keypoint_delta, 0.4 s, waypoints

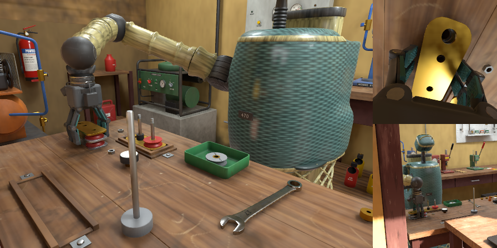R -285 250 685, 0 100 0, 69 0 72, 76. Camera 1075, 0 30 95, 100 0 0

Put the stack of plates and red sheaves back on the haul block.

R500508501500500498500500498
